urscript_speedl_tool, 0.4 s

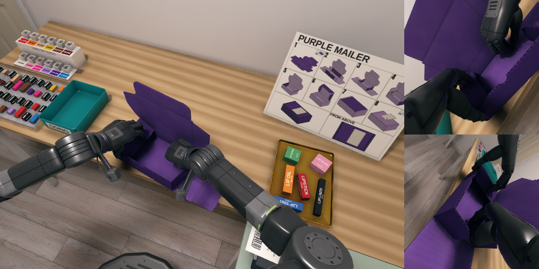R -55 736 390, 10 96 28, -86 -6 52, 0, tips 18 40 123, 20 55 125, 4 53 124, -12 52 122, -28 54 109. L -220 690 431, -6 95 30, -67 18 -72, 85, tips 16 3 125, 21 -97 126, 4 -97 125, -12 -93 122, -27 -94 107. Base. Camera 754, 1 83 56, 100 -2 0

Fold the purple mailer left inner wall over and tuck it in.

speedl(in_tool([0.000, 0.000, 0.000, 0.00, 0.00, 0.00]), a=5) # right
rq_move(255) # right
set_thumb([0.000, 0.000, 0.000]) # right
set_index([0.000, 0.000, 0.000]) # right
set_middle([0.000, 0.000, 0.000]) # right
set_ring([0.000, 0.000, 0.000]) # right
set_little([0.000, 0.000, 0.000]) # right
speedl(in_tool([-0.024, 0.003, -0.017, 0.36, 0.43, -0.40]), a=5) # left
rq_move(22) # left
set_thumb([0.000, 0.009, -0.003]) # left
set_index([0.000, -0.001, 0.000]) # left
set_middle([0.000, -0.003, 0.000]) # left
set_ring([0.000, -0.012, 0.000]) # left
set_little([-0.003, -0.009, -0.006]) # left
set_base([0.000, 0.000, 0.000])
